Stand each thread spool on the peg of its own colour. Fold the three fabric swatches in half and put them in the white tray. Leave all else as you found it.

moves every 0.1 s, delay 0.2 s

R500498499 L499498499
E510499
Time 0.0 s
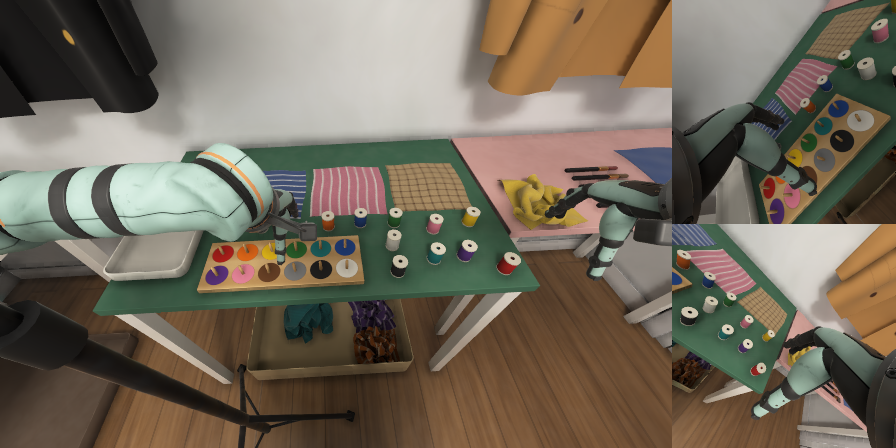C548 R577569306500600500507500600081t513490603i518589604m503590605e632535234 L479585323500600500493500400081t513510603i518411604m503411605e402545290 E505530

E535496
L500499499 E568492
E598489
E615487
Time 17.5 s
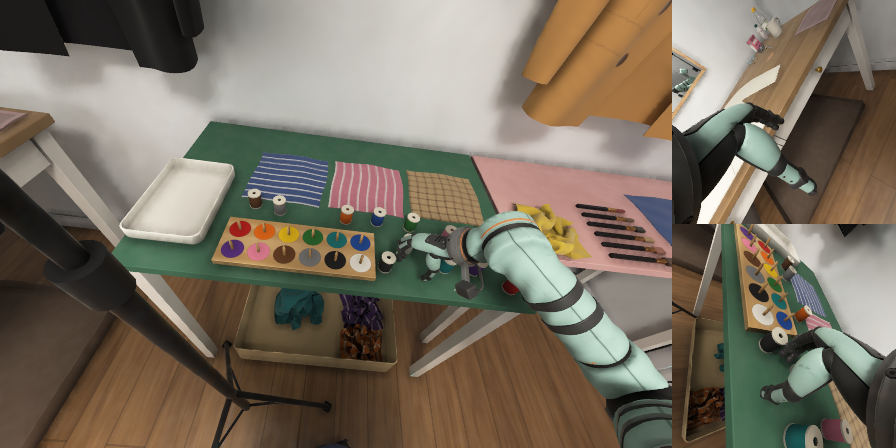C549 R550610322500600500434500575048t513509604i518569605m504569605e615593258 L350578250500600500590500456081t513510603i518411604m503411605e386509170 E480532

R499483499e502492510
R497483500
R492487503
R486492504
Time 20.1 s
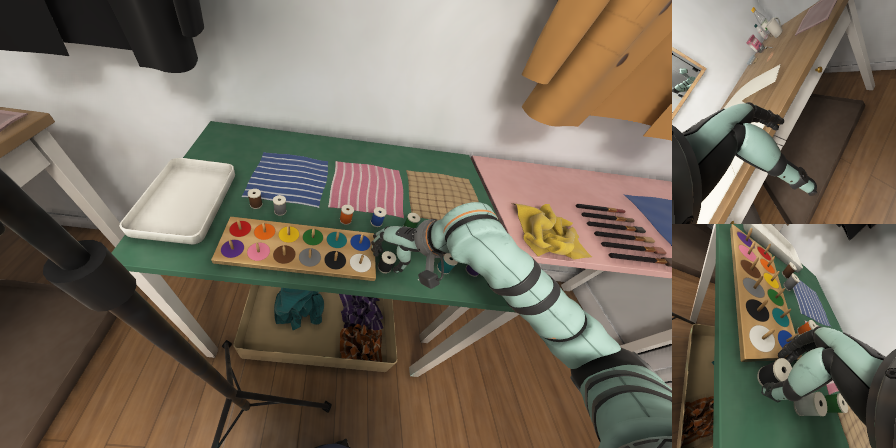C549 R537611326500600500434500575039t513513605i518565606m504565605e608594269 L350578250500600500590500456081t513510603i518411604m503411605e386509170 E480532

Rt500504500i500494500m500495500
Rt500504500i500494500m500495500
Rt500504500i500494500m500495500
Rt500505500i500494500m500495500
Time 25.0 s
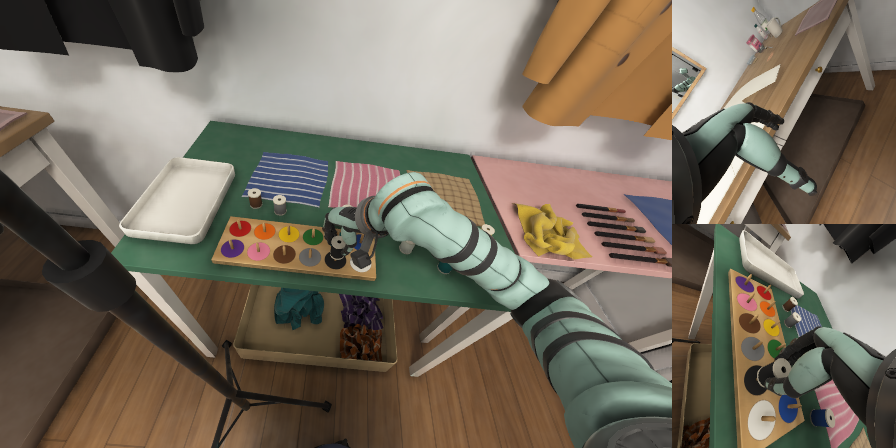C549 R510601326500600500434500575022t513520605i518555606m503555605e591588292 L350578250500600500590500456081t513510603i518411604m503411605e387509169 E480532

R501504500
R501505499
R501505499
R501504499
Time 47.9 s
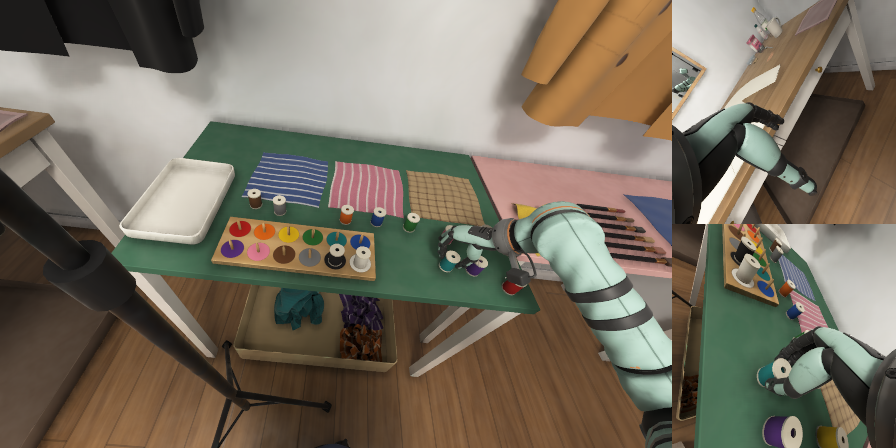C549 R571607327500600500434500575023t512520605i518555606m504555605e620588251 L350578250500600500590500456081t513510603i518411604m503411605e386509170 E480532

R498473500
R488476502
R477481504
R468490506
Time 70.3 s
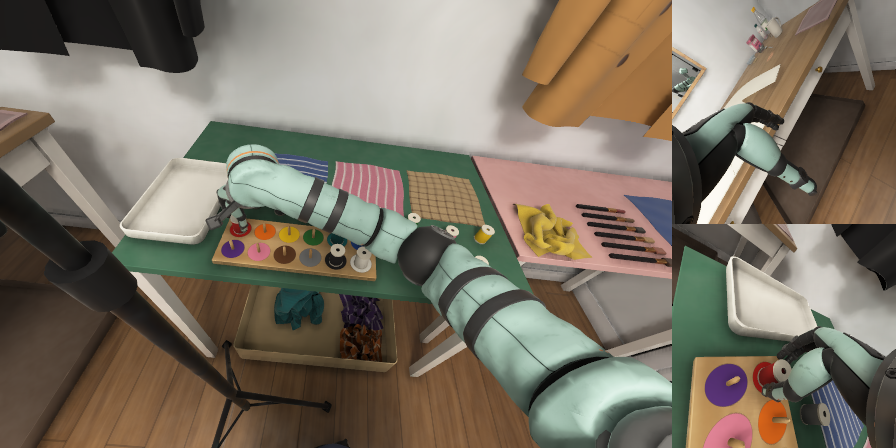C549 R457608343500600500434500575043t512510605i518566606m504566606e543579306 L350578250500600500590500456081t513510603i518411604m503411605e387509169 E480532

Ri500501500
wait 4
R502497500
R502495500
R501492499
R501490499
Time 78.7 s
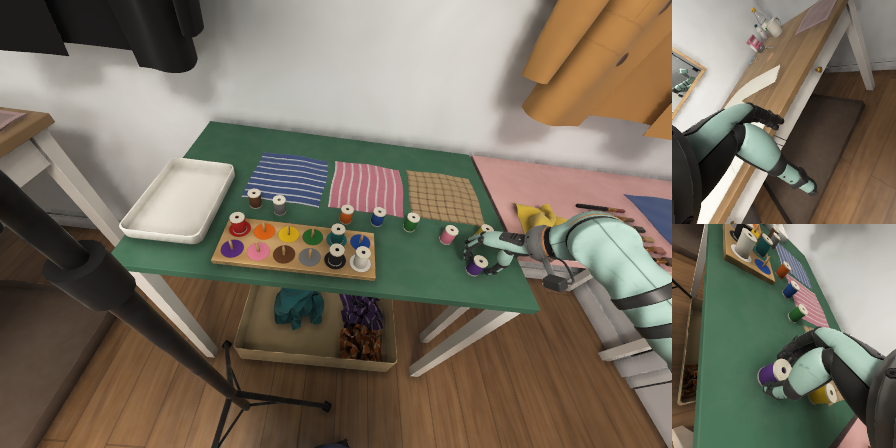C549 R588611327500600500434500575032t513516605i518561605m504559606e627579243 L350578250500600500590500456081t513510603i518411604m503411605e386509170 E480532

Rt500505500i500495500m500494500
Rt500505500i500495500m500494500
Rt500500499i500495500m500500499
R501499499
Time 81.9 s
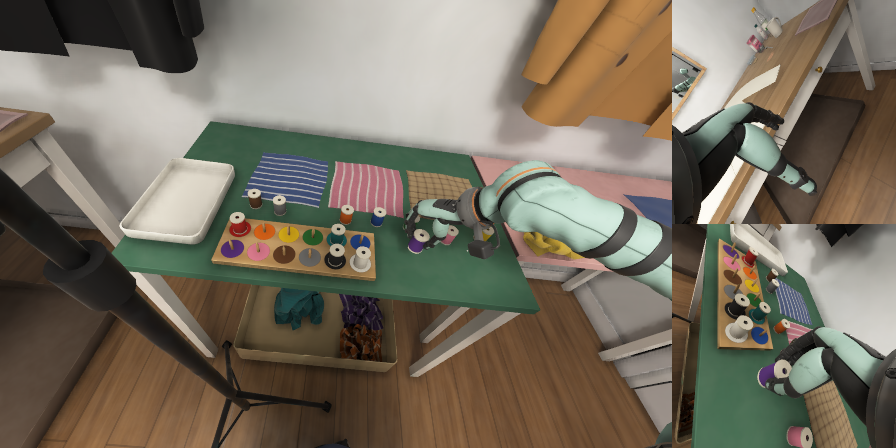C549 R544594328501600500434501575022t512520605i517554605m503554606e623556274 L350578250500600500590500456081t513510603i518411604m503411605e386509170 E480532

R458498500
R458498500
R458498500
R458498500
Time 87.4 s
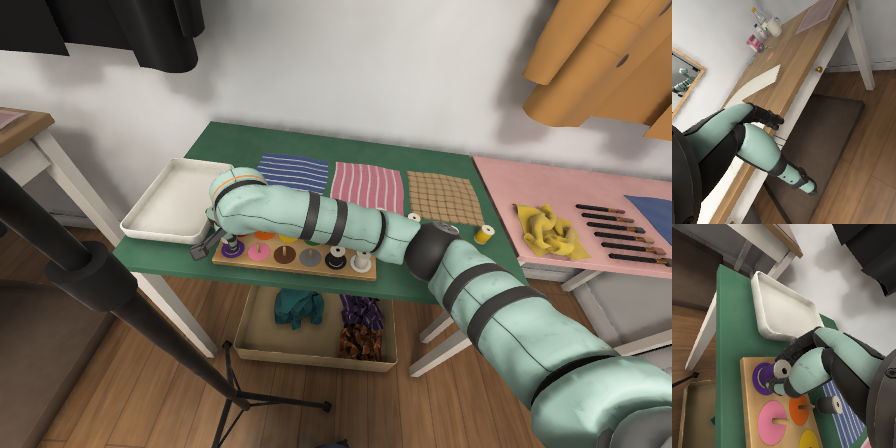C549 R456607330500600500434500575022t512520605i517554605m504554605e545577307 L350578250500600500590500456081t513510603i518411604m503411605e387509170 E480532

Rt500499500i500502500m500502500
Rt500498500i500503500m500503500
Rt500498500i500503500m500503500
Rt500493500i500509500m500509500
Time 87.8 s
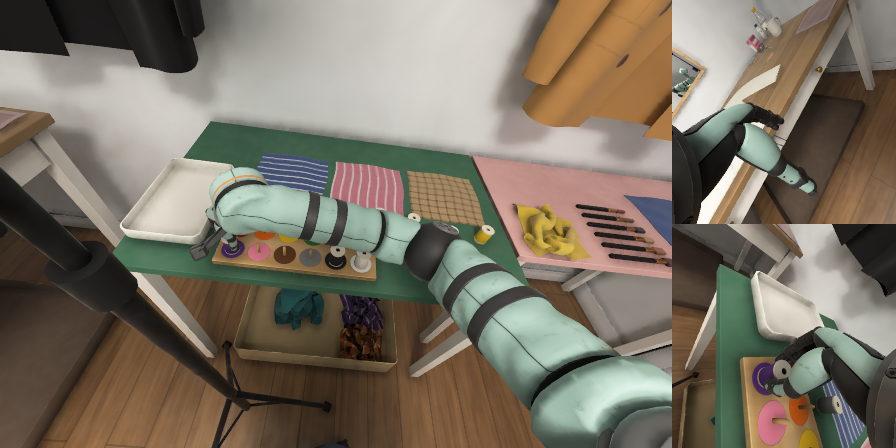C549 R456607330500600500434500575026t513518605i517556605m503557606e545577307 L350578250500600500590500456081t513510603i518411604m503411605e387509170 E480532

Rt500491500i500512500m500512500
Rt500493500i500511500
hold
hold
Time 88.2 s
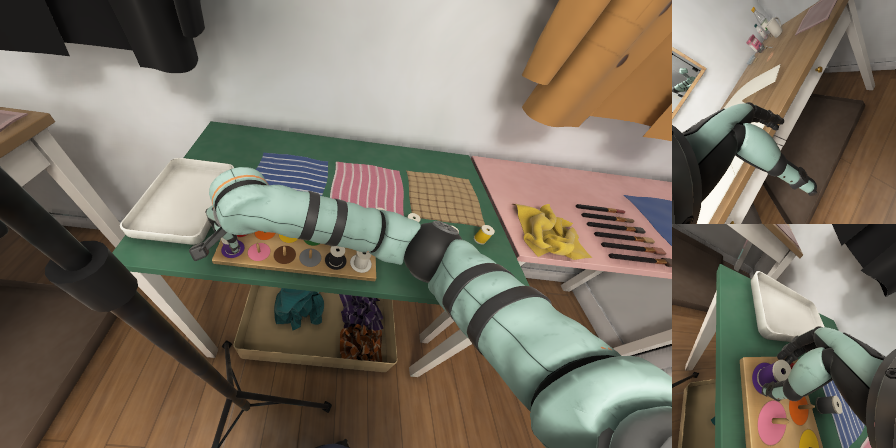C549 R456607330500600500434500575045t512510605i517567606m503567606e545577307 L350578250500600500590500456081t513510603i518411604m503411605e387509170 E480532

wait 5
R501497500
R501495500
R501493499
R501490499
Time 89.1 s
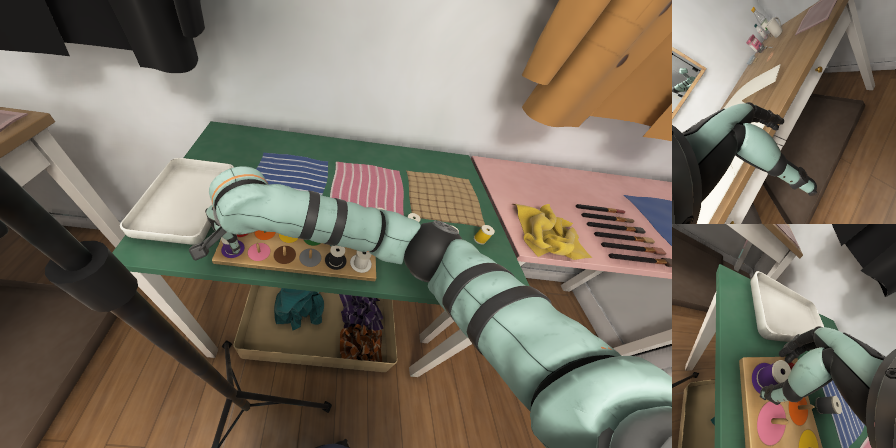C549 R456607330500600500434500575048t512509605i517569605m503569606e545577307 L350578250500600500590500456081t513510603i518411604m503411605e387509170 E480532

R501487499
R501486499
R502487500
R502489500
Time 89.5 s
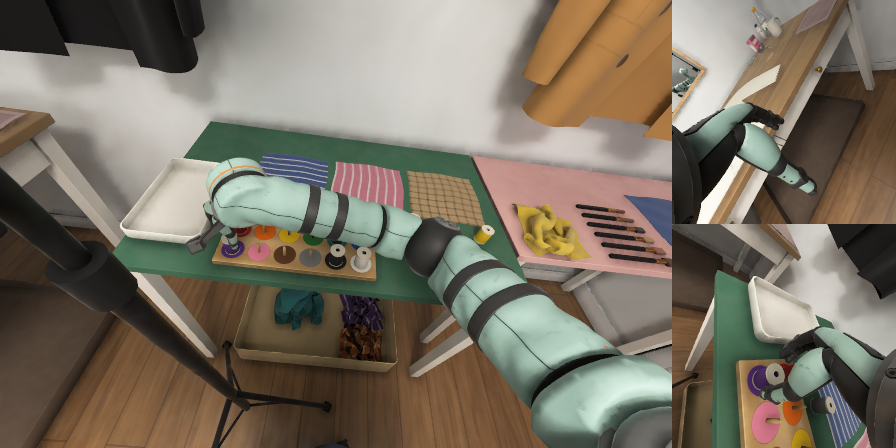C549 R456602330500600500434500575048t512509605i517569605m503569606e544575308 L350578250500600500590500456081t513510603i518411604m503411605e387509170 E480532

R501492499
R500495499
hold
hold
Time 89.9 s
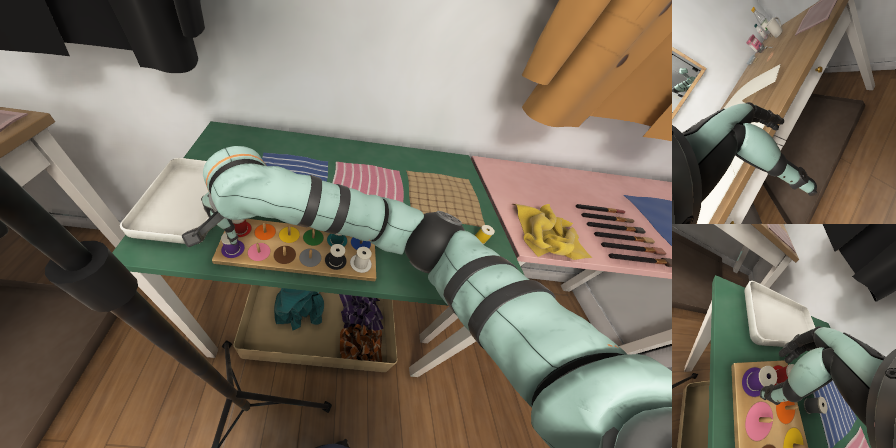C549 R456599330500600500434500575048t512509605i517569605m503569606e544573309 L350578250500600500590500456081t513510603i518411604m503411605e387509170 E480532

hold
R504498499
R507498500
R510497501
R514497501
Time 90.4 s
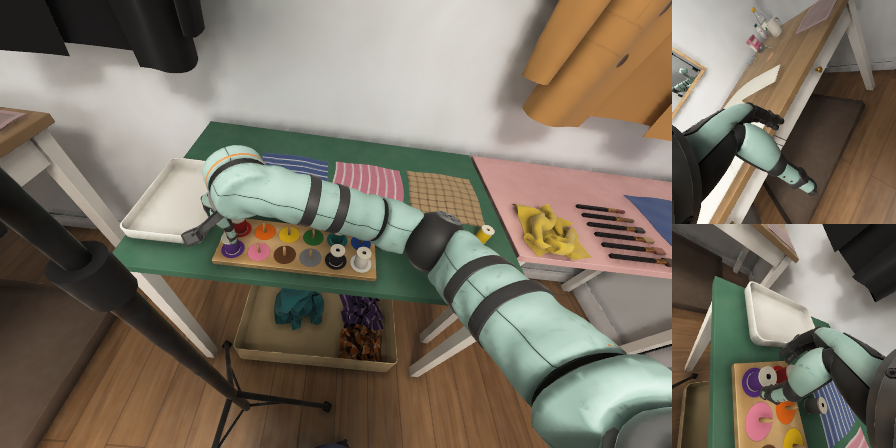C549 R457599330500600500434500575048t512509605i517569605m503569606e545573309 L350578250500600500590500456081t513510603i518411604m503411605e387509170 E480532

R519496502
R523496503
R528496503
R533495503
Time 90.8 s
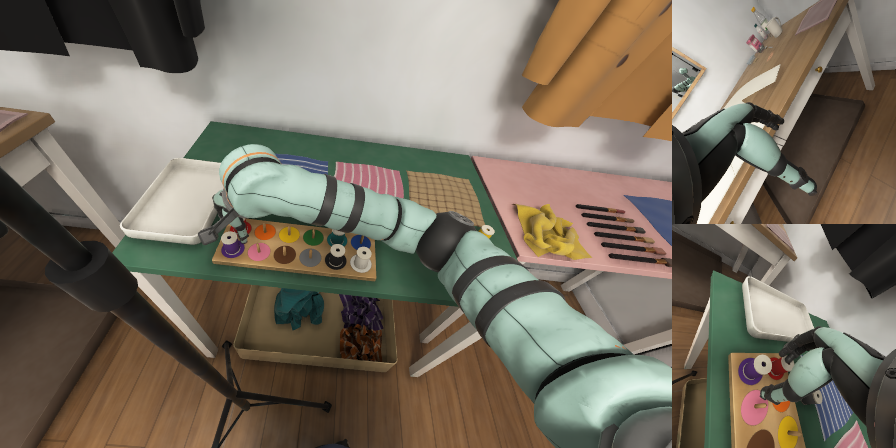C549 R463598331500600500434500575048t512509605i517569605m503569606e553573310 L350578250500600500590500456081t513510603i518411604m503411605e387509169 E480532

R537495504
R540496505
R542497506e537501494
R543498506e538501491
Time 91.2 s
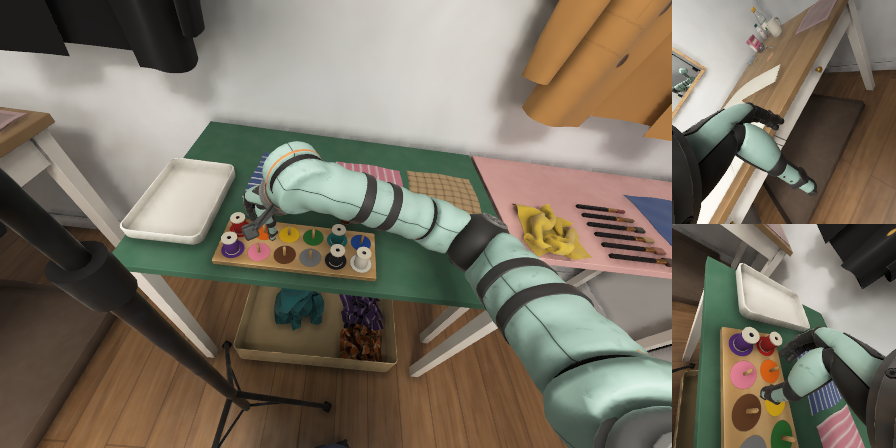C549 R476597332500600500434500575048t512509605i517569605m503569606e563573309 L350578250500600500590500456081t513510603i518411604m503411605e387509169 E480532

R544498506
R544498505
R543499505
R543499506
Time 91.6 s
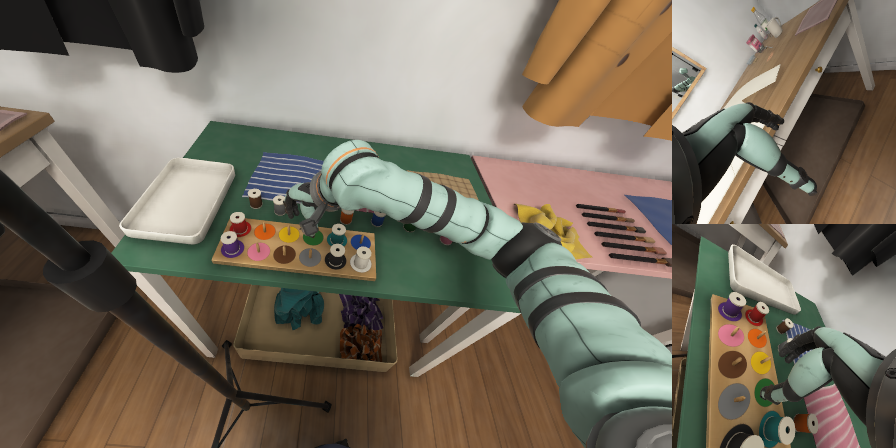C549 R497597335500600500434500575048t512509605i517569605m503569606e586571304 L350578250500600500590500456081t513510603i518411604m503411605e387509169 E480532

R543499506
R543499505
R543499506
R543499506e529489478
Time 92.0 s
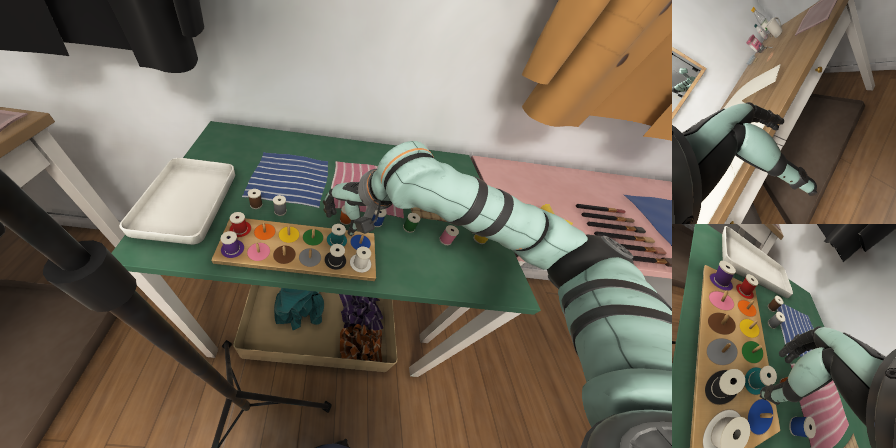C549 R516597338500600500434500575048t512509605i517569605m503569606e602567295 L350578250500600500590500456081t513510603i518411604m503411605e386509170 E480532

R543498505e527488477
R543499505e525485476
R543499506e521485477
R543499505
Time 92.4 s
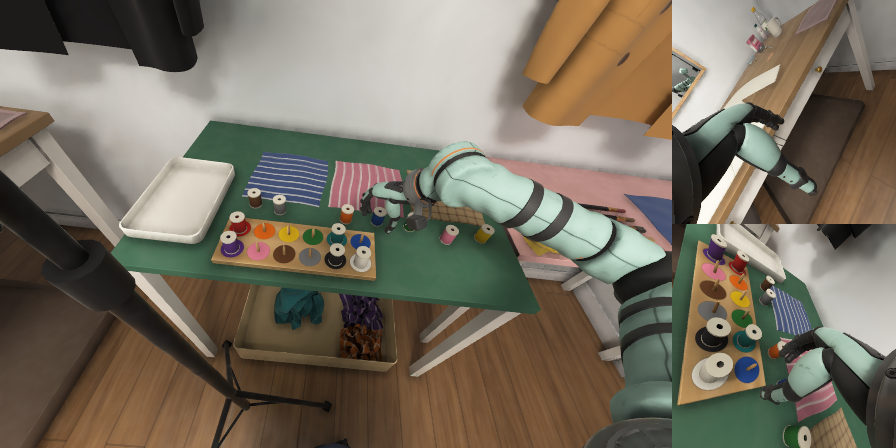C549 R533600341500600500434500575048t512509605i517569605m503569606e613565289 L351581251500600500590500456081t513510603i518411604m503411605e387512170 E480532

R544499505
R543499506
R543499505e512492480
R543498505e509500483
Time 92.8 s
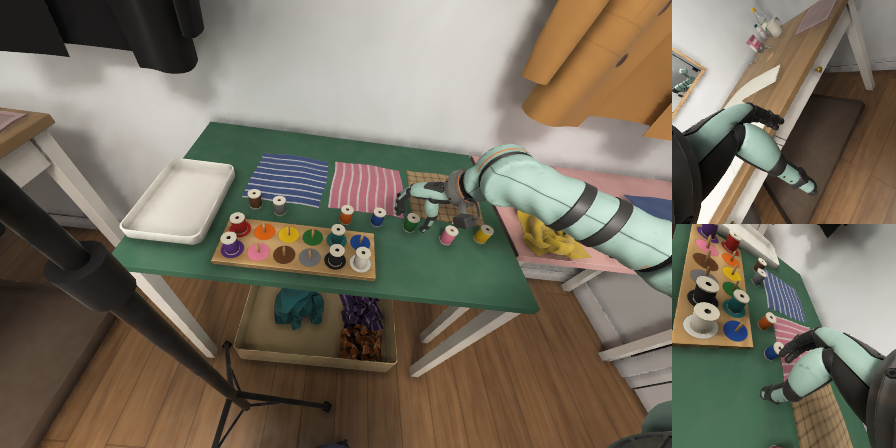C549 R551597343500600500434500575048t512509605i517569605m503569606e622554276 L350578250500600500590500456081t513510603i518411604m503411605e386509170 E480532

R543499505
R543500505
R542500505
R540502504
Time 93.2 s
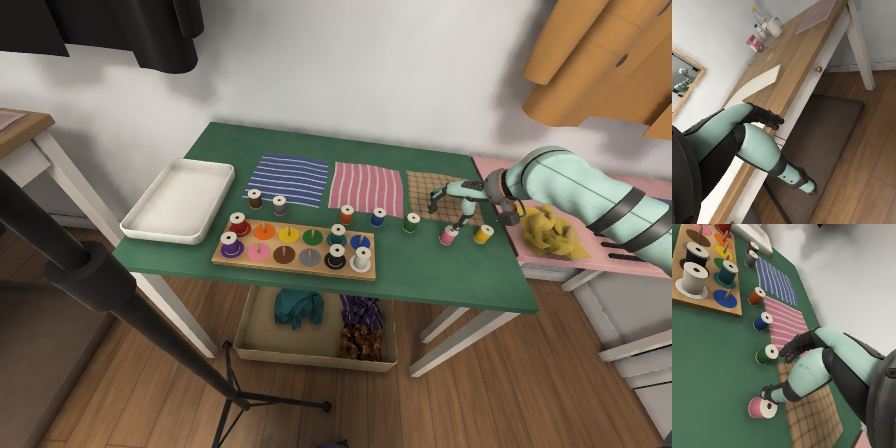C549 R573597347499600500434500575048t512509605i517569605m503569606e627554266 L350578250500600500590500456081t513510603i518411604m503411605e386509170 E480532

R537505504
R532507503
R527508502
R522507502
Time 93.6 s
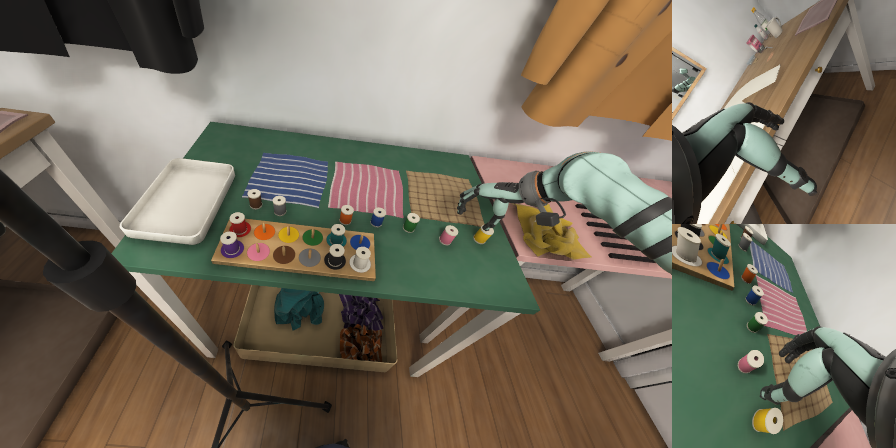C549 R590599349499600500434500575048t512509605i517569605m503569606e628558263 L350578250500600500590500456081t513510603i518411604m503411605e386509170 E480532

R518506502
R514505501
R509502500
R505500500
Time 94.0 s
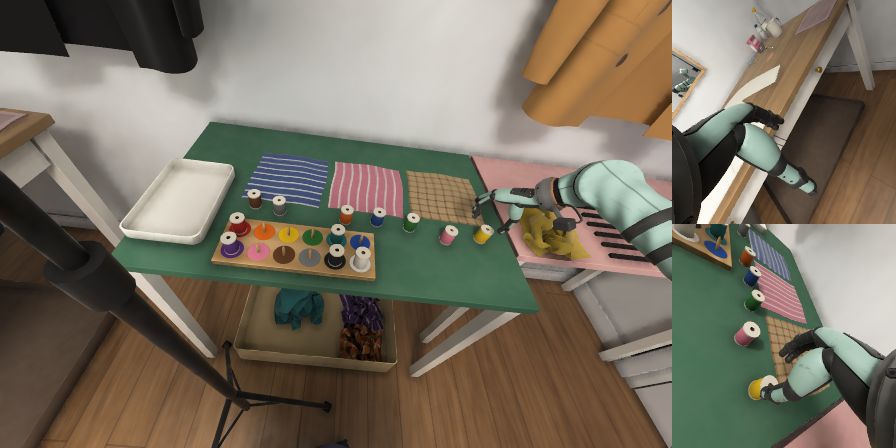C549 R599603350500600500434500575048t512509605i517569605m503569606e628561262 L350578250500600500590500456081t513510603i518411604m503411605e386509170 E480532

hold
hold
hold
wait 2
R499499498
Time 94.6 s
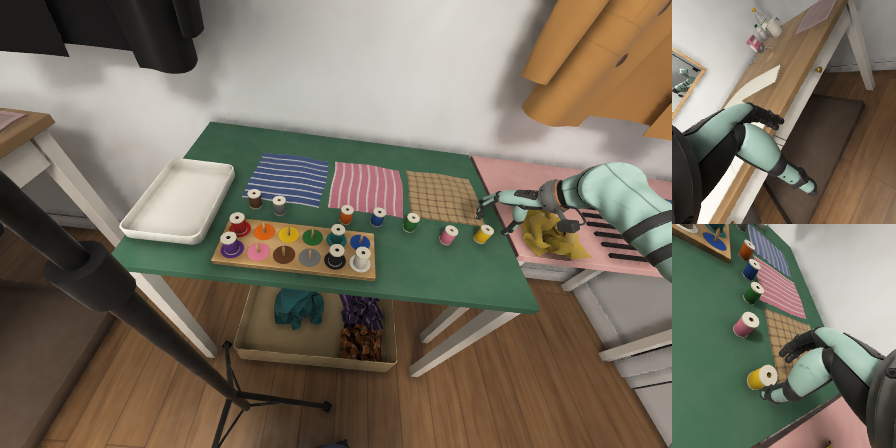C549 R601603350500600500434500575048t512509605i517569605m503569606e628561262 L350578250500600500590500456081t513510603i518411604m503411605e386509170 E480532

hold
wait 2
R500501499
R500505500
R500508500
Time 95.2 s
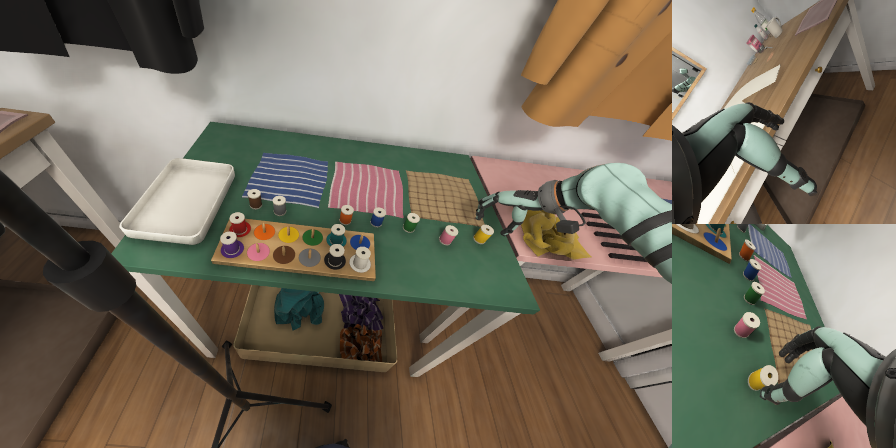C549 R601604350500600500434500575048t512509605i517569605m503569606e628561262 L350578250500600500590500456081t513510603i518411604m503411605e386509170 E480532

R500509499
R500509499
R500508499
R500507498
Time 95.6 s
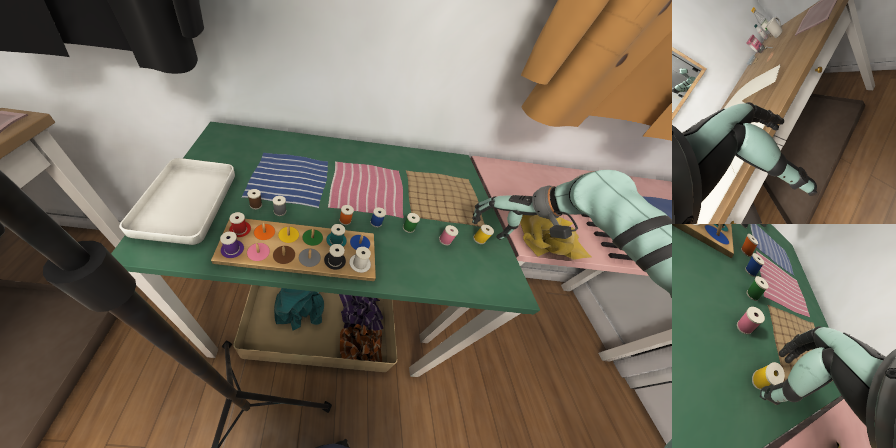C549 R601609350500600500434500575048t512509605i517569605m503569606e627564262 L350578250500600500590500456081t513510603i518411604m503411605e386509170 E480532

R501505498
R501502499
hold
hold
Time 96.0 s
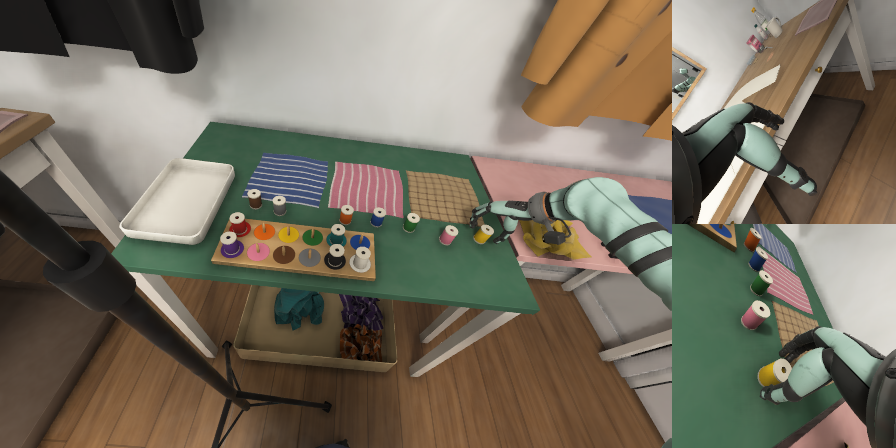C549 R601611350500600500434500575048t512509605i517569605m503569606e627566262 L350578250500600500590500456081t513510603i518411604m503411605e386509170 E480532

Rt500502500i500498500m500497500
Rt500504500i500495500m500494500
Rt500504500
Rt500505500i500495500m500494500
Ri500495500m500494500
Rt500504500i500495500m500494500
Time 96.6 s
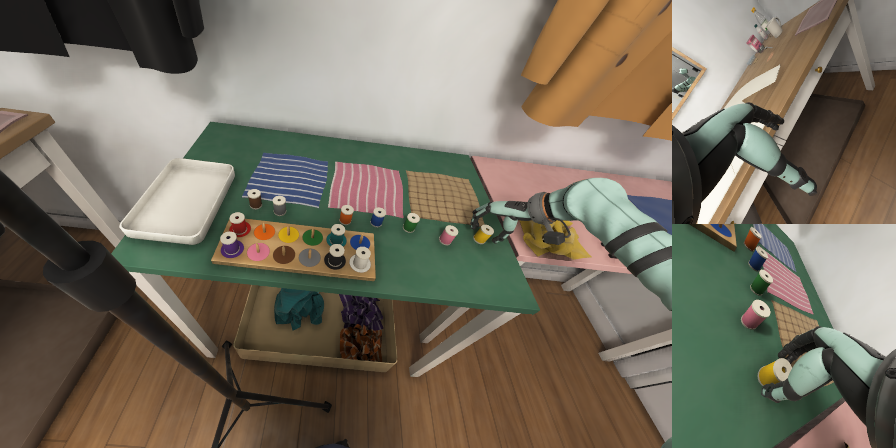C549 R601612350500600500434500575039t513512605i517565606m503563606e627566262 L350578250500600500590500456081t513510603i518411604m503411605e386509170 E480532

Rt500505500i500494500m500494500
Rt500505500i500494500m500494500
Rt500505500i500494500m500494500
Rt500506500i500494500m500494500
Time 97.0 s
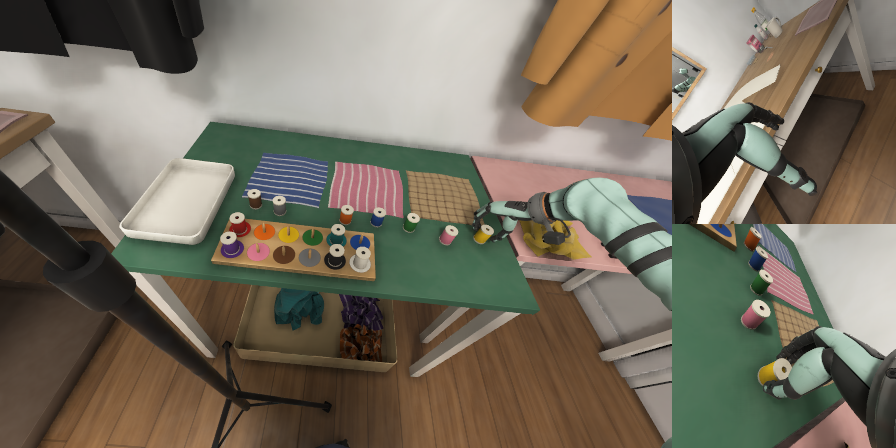C549 R601611350500600500434500575029t513517605i517559606m503557606e627566262 L350578250500600500590500456081t513510603i518411604m503411605e386509170 E480532

Rt500501499i500494499m500499499
Rt500504499i500498500m500497499
Rt500509498i500497499m500496498
Rt501514497i500495498m500495498
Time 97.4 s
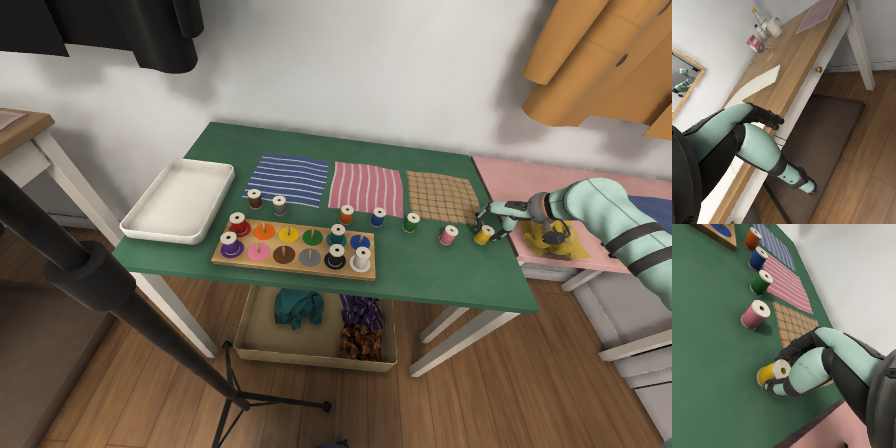C549 R601611350500600500434500575024t513517605i517554606m503554606e627566262 L350578250500600500590500456081t513510603i518411604m503411605e386509170 E480532

Rt501511498i500496498m500496498
hold
Ri500496499
hold
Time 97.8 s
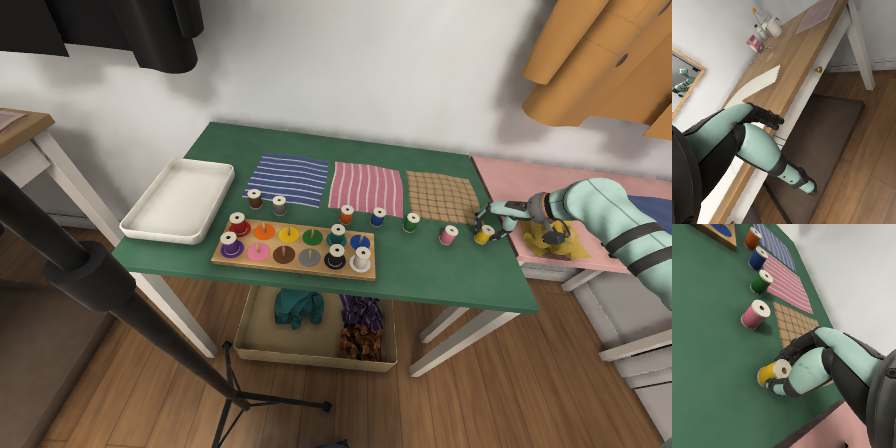C549 R601612350500600500434500575022t513519605i518554605m503554606e627566262 L350578250500600500590500456081t513510603i518411604m503411605e386509170 E480532

hold
R500496499
R500494499
R500490499
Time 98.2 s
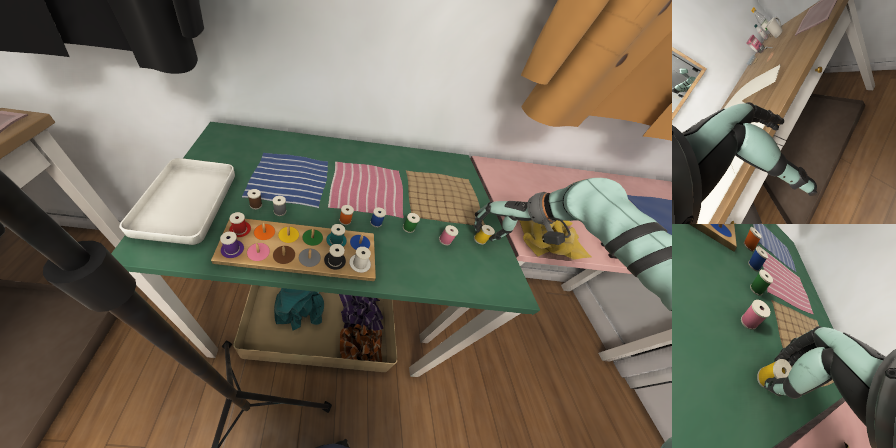C549 R601611350500600500434500575022t513519605i518554605m503554605e627566262 L350578250500600500590500456081t513510603i518411604m503411605e386509170 E480532

R500486499
R500482499
R499479499
R499475499
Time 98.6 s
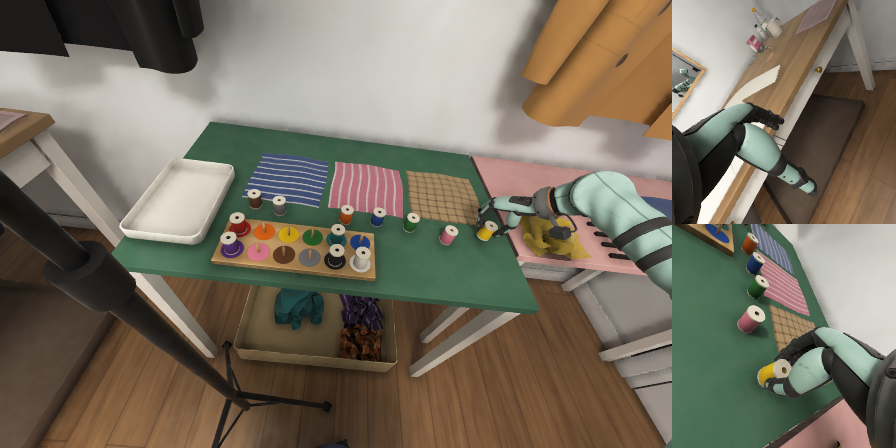C549 R601606350500600500434500575022t513519605i518554605m503554605e627562262 L350578250500600500590500456081t513510603i518411604m503411605e386509170 E480532

R497472498
R486476498
R474483497
R466490496
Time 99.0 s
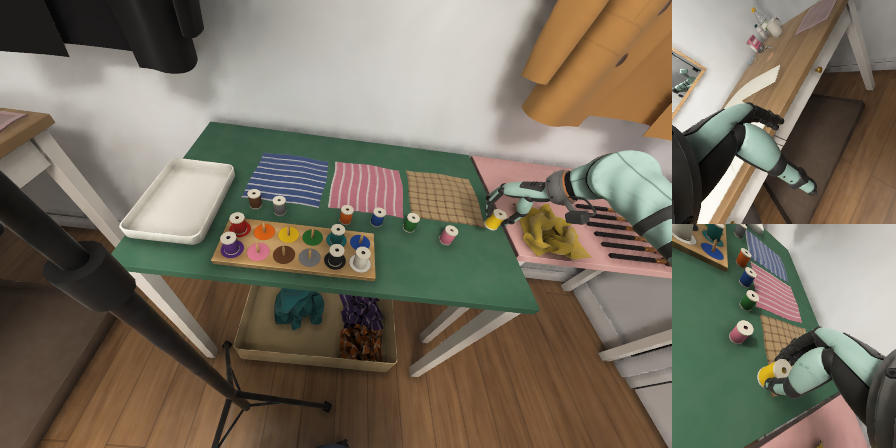C549 R598596350500600500434500575022t513519605i518554605m503554605e628556263 L350578250500600500590500456081t513510603i518411604m503411605e386509170 E480532

R462496496t500511498i499494499m501495499
R460498496t500512497i499493498m501494498
R459498496
R459498495
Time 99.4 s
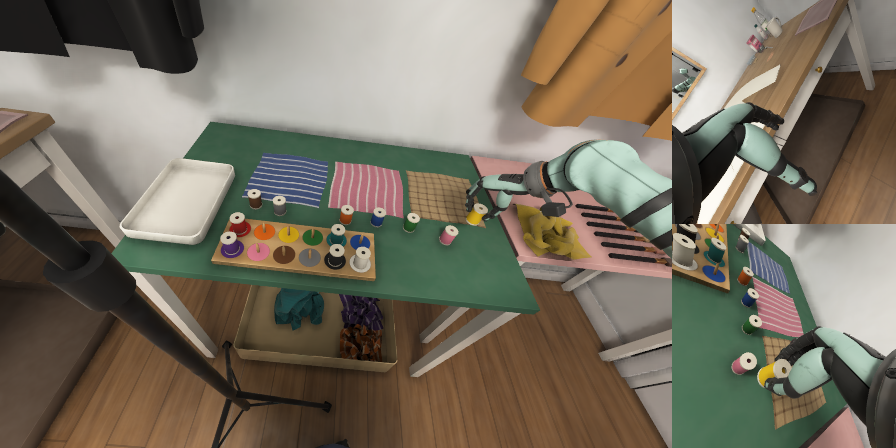C549 R582594349501600500434501575022t513520605i517554605m504554606e627551266 L350578250500600500590500456081t513510603i518411604m503411605e386509170 E480532

R460498495
R460499496
R460499496
R460498496
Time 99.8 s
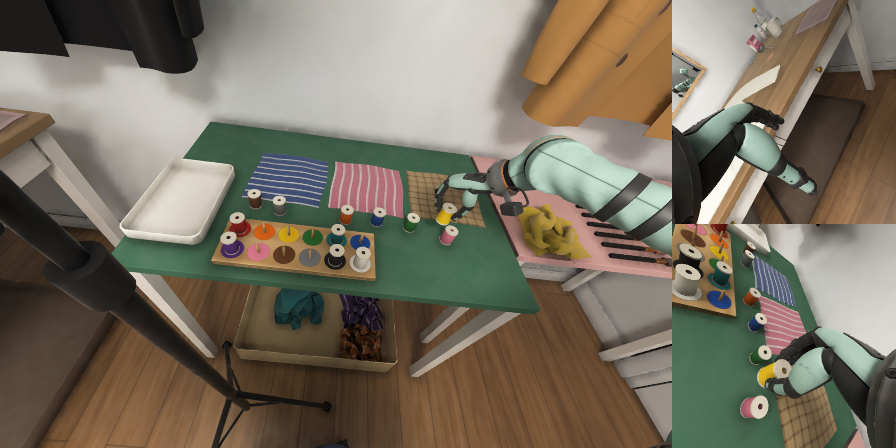C549 R566594348501600500434501575022t513519604i517553605m504554606e625547271 L350578250500600500590500456081t513510603i518411604m503411605e386509170 E480532

R460498496
R459498496
R459498496
R460498496
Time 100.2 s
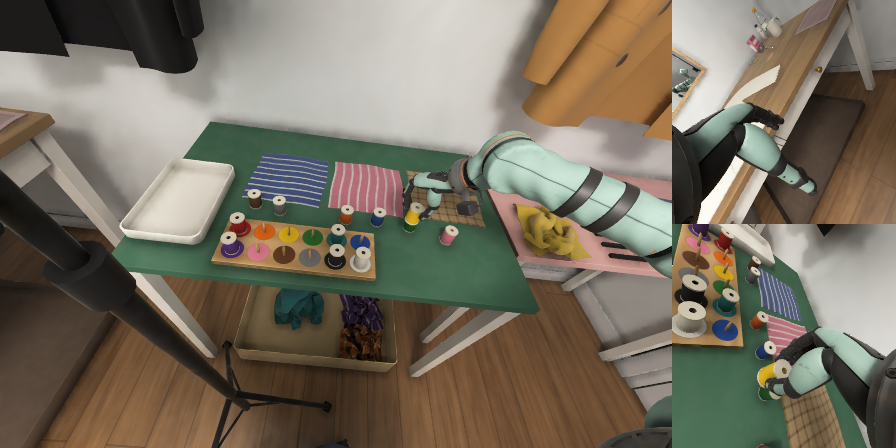C549 R548594346501600500434501575022t513519604i517553605m504554606e620550279 L350578250500600500590500456081t513510603i518411604m503411605e386509170 E480532

R461499496
R460499496t500511498i500495498m500495498e473521524
R460498496t500509499i500496499e470519523
R460498496e469515522
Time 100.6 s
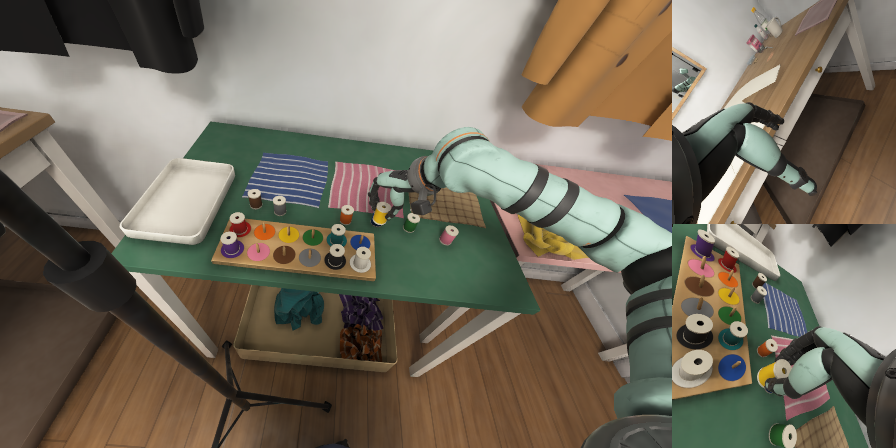C549 R530594345500600500434500575022t513519604i517553605m504554606e611558290 L350578250500600500590500456081t513510603i518411604m503411605e386509170 E480532

R460498495t500510498
R460499495i500495499
R461498496
R462499496
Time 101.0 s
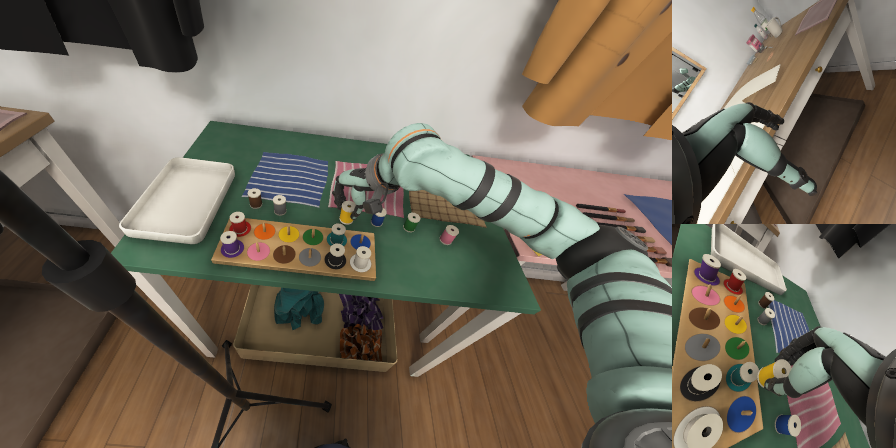C549 R509594343500600500434500575022t513519605i518554605m504554606e593565302 L350578250500600500590500456081t513510603i518411604m503411605e386509169 E480532

R464499496
R467498496
R472498497t500512497i499494498
R476500498
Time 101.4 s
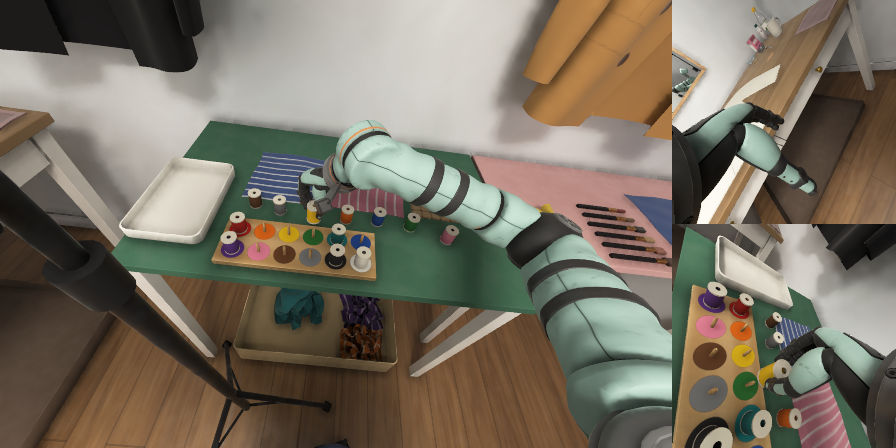C549 R495594342501600500434501575022t513519605i518554605m504554606e582567307 L350578250500600500590500456081t513510603i518411604m503411605e387509169 E480532

R481503498
R488505498
R494507498
R498506499
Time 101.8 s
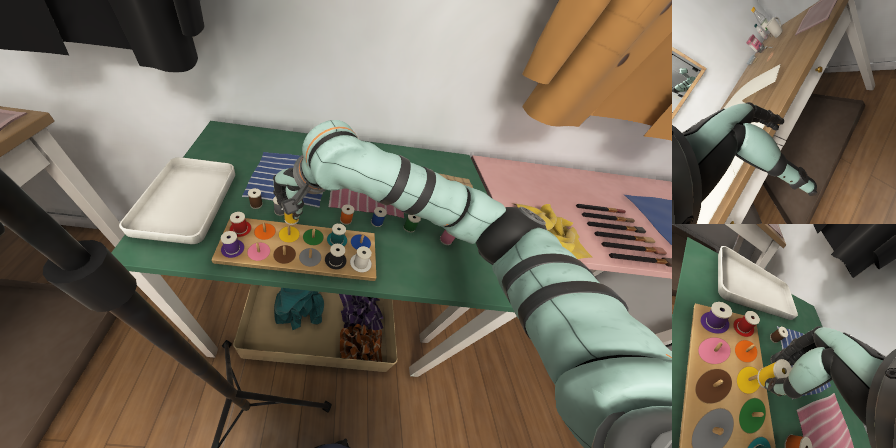C549 R484595341500600500434500575022t513519605i517554605m503554606e571569310 L350578250500600500590500456081t513510603i518411604m503411605e387509169 E480532

R500504499
hold
hold
hold
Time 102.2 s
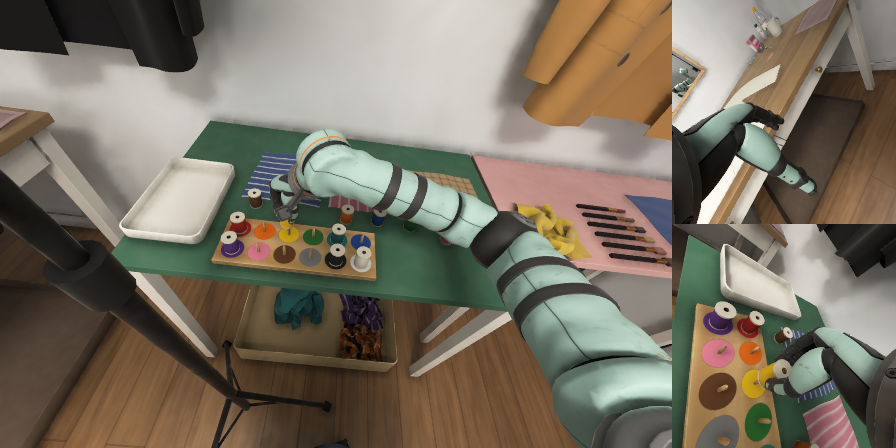C549 R483598341500600500434500575022t513519605i517554605m503554606e570571309 L350578250500600500590500456081t513510603i518411604m503411605e387509169 E480532

R502499500
hold
R501501499
R501503499
R501504500
R501504500
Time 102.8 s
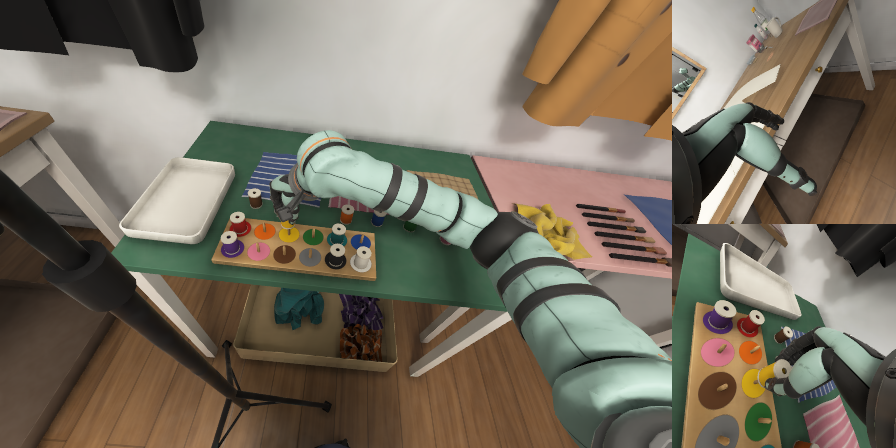C549 R483599341500600500434500575022t513519605i517554605m503554606e570571309 L350578250500600500590500456081t513510603i518411604m503411605e387509169 E480532

R501504499
R501504499
R501504499
R501504499
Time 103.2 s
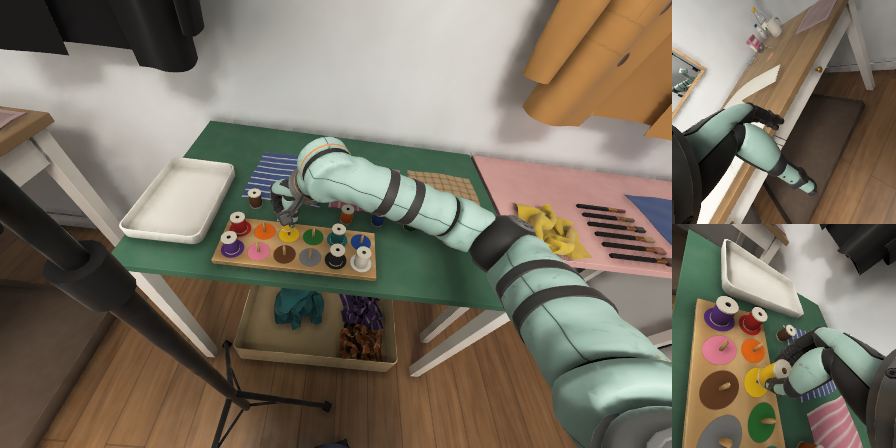C549 R483601341500600500434500575022t513519605i517554605m503554606e570573308 L350578250500600500590500456081t513510603i518411604m503411605e387509169 E480532

R501504499
R501504499
R501504499
R501504499
